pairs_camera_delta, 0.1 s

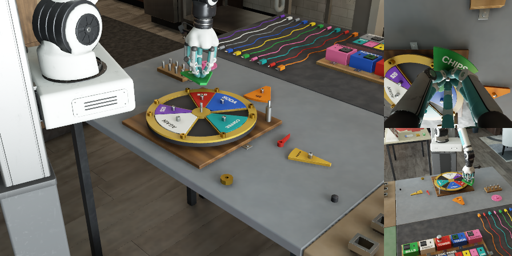R 26 -181 1581, -6 89 45, 97 15 -17, 7, tips 0 -12 147, 11 -4 147, 7 9 147, -7 9 147, -11 -4 146. Base. Camera 725, -2 -87 -50

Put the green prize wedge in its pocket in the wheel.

position x=-24 y=+18 z=-42 rotation rx=+3.2 ry=-10.2 rz=-6.6 grip=-7 thumb thumb_x=+0 thumb_y=+14 thumb_z=-8 index index_x=-20 index_y=+7 index_z=-13 middle middle_x=-11 middle_y=-16 middle_z=-12 ring ring_x=+13 ring_y=-17 ring_z=-13 little little_x=+17 little_y=+6 little_z=-11
